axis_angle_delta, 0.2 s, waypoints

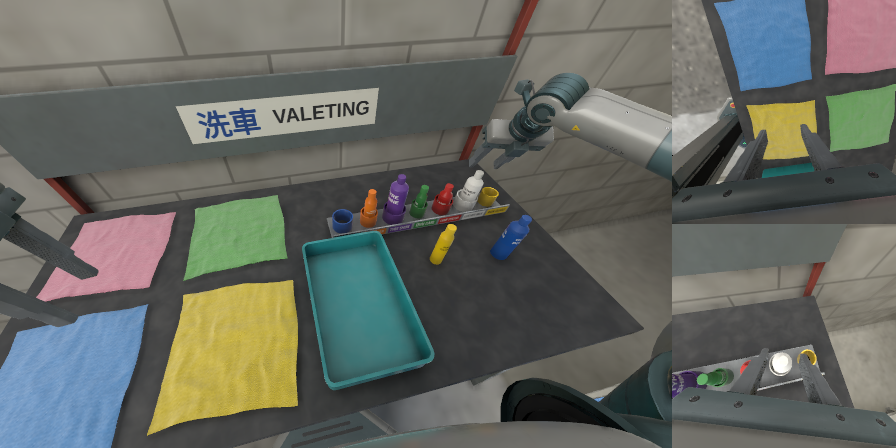R 644 -555 177, 47 -16 -87, -32 -95 0, 56. L 373 309 268, 0 -14 -99, 100 1 0, 61. Base. Head -12 48. Camera 131 -17 603, 65 -14 -74, -21 -98 0

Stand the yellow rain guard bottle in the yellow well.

right position: 0.0 0.0 2.4; rotation: -0.14 0.09 0.99 0.5
left position: 0.0 0.0 2.4; rotation: 0.78 0.62 -0.06 0.1
base: 0.0 -0.1 0.0
